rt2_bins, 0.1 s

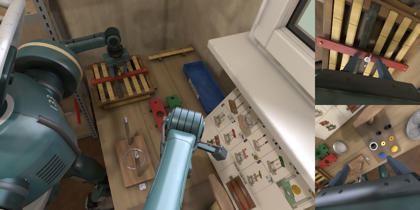R 416 -18 272, 0 0 -100, 0 -100 0, 110. L 171 533 61, 1 1 -100, 89 45 1, 53. Base. Camera 364 -245 845, 0 60 -80, 100 2 1

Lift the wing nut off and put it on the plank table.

0 128 128 128 128 128 128 0 128 128 128 128 128 87 107 128 128 128
